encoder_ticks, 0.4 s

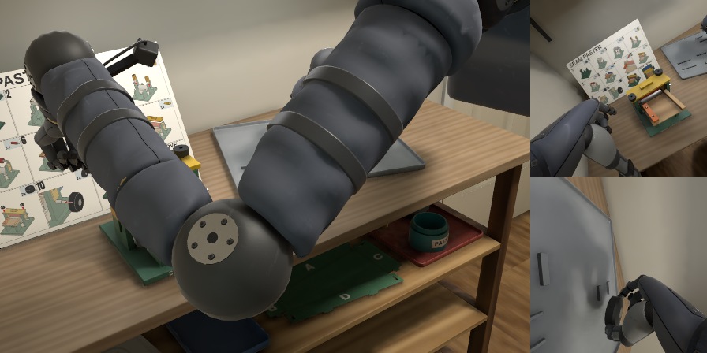R joints 33 25 -52 80 -11 -79 36, 594 -277 60, -1 -60 -80, 100 -3 1, 30, tips 15 16 124, 15 78 125, 6 44 63, -10 43 56, -22 42 51. L joints 4 56 5 109 68 -74 2, 474 377 221, -9 -14 -99, -96 26 5, 71, tips 15 12 123, 15 -104 124, 6 -44 74, -10 -41 66, -22 -39 60. Torso joints 812. Base. Camera -183 769 619, 59 -65 -48, -75 -66 -4
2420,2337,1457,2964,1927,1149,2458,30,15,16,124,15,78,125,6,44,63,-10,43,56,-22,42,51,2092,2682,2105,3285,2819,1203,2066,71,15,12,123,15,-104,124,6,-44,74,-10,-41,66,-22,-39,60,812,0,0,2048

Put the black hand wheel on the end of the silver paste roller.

2400,2253,1500,3011,1974,1113,2546,15,17,37,120,17,57,122,6,45,63,-10,44,56,-21,41,52,2251,2597,2007,2967,2937,1169,1931,71,15,12,123,16,-106,124,6,-44,74,-10,-41,66,-21,-39,60,812,0,0,2048
